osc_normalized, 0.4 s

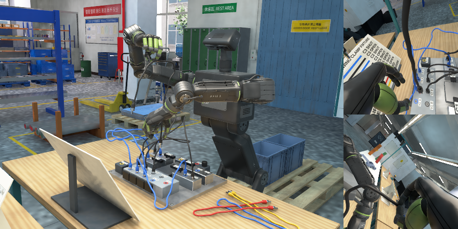R 570 87 541, 27 55 -79, 3 82 58, 0, tips 17 34 107, 19 49 108, 6 45 63, -10 43 56, -22 42 51. L 566 101 255, -21 -16 -96, -58 81 -1, 35, tips 15 -22 124, 23 -72 125, 7 -72 125, -10 -40 66, -22 -39 60. Base. Camera 1345 978 612, -68 -70 -23, -72 69 3

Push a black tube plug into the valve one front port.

[0.000, 0.000, 0.000, 0.000, 0.000, 0.000, 1.00, 0.000, 0.000, 0.000, 0.000, 0.000, 0.000, 0.000, 0.000, 0.000, 0.000, 0.000, 0.000, 0.000, 0.000, 0.000, 0.000, 0.000, 0.000, 0.000, 0.000, 0.000, 0.26, 0.000, 0.000, 0.000, 0.000, 0.000, 0.000, 0.000, 0.000, 0.000, 0.000, 0.000, 0.000, 0.000, 0.000, 0.000, 0.000, 0.000, 0.000]
